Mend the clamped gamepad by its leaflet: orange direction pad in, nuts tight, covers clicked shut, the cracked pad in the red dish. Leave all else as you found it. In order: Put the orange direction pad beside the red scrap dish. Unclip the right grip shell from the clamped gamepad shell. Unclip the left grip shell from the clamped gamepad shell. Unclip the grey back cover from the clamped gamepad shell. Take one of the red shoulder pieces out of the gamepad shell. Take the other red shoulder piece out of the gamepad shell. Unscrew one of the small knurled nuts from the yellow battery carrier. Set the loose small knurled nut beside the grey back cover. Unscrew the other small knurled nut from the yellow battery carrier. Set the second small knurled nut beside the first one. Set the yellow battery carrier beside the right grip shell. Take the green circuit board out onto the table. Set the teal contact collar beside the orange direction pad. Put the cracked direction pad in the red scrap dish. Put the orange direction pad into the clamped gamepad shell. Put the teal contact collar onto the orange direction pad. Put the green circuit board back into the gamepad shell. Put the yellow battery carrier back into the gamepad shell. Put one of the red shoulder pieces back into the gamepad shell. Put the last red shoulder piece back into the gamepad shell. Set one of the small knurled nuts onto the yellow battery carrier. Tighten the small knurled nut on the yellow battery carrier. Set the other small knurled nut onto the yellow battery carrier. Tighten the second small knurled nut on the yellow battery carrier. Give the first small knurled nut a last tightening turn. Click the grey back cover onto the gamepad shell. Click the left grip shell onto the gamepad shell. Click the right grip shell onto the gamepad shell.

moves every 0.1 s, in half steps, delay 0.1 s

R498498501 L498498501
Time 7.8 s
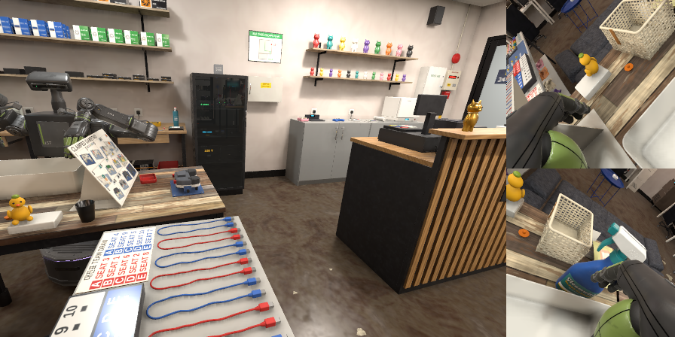C519 R224574491500600500509500400096t515488623i521606624m504606625r487607622l472604602e149509535 L303579509499600501492499600096t515512623i521394624m504394625r487393622l472396602e359565570

hold
R498494501
R498488501e500488500 Le502492506
R496480501e500480500 L498500501e504486511
R498476501e500476500 Le504482513
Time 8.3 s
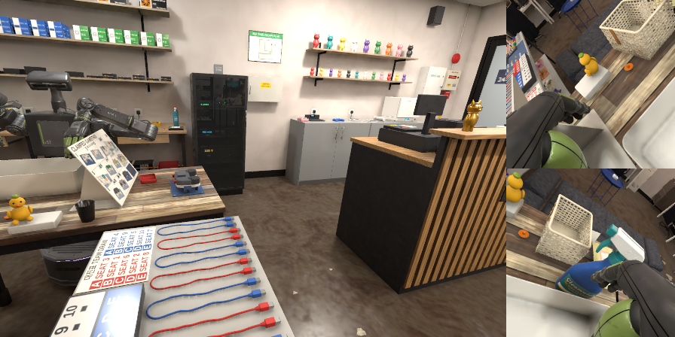C519 R224572491499600500509500400096t515488623i521606624m504606625r487607622l472604602e149508535 L303579509499600501492499600096t515512623i521394624m504394625r487393622l472396602e359564570

R498474501e500474500 Le504480513
R498470501e500470500 Le503476516
R496466501e499466498 Le503474516
R496462501e499462498 L496498501e504472518
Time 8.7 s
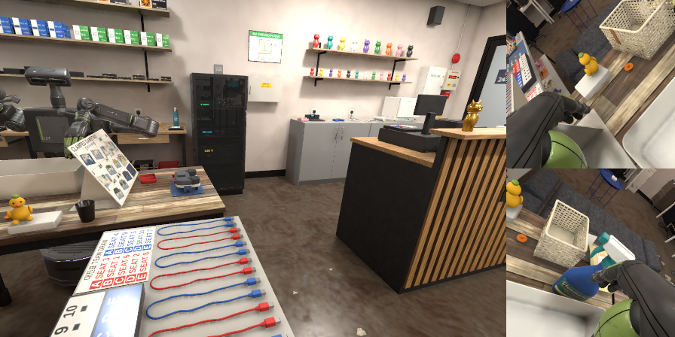C519 R224567491499600500509500400096t515488623i521606624m504606625r487607622l472604602e149502535 L303579509499600501492499600096t515512623i521394624m504394625r487393622l472396602e360560573

R498460501e500460500 Le504468518
R499458503e500460500 Le504466518
R499456503e500458500 Le504466518
R498454501e500456500 Le503464516
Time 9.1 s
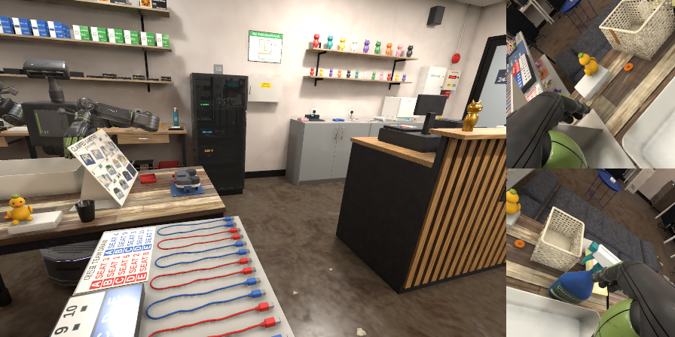C519 R224558492499600500509500400096t515488623i521606624m504606625r487607622l472604602e149494535 L303579509499600501492499600096t515512623i521394624m504394625r487393622l472396602e360553576

R498456501e500458500 Le503464514
R498456501e500458500 L497498503e503466514
R498458501e500458500 Le502466512
R498460501e500458500 Le502464512
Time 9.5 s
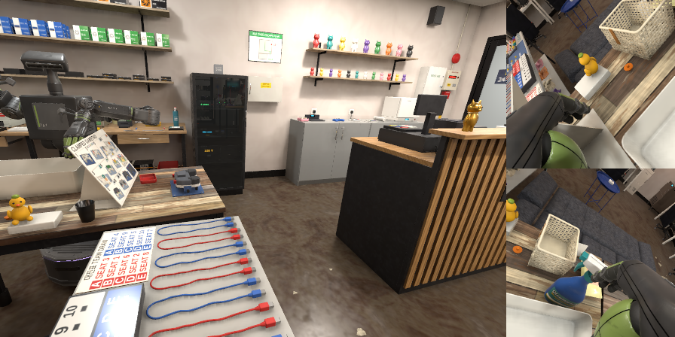C519 R224548491500600500509500400096t515488623i521606624m504606625r487607622l472604602e149484535 L303579509500600501492499600096t515512623i521394624m504394625r487393622l472396602e361545579

R496464501e500462500 Le501466508
R497466503e500466500 Le500472506
R499470503e500472500 L496496501e500478506
R499474503e500476500 L496496501500502500500e499480504
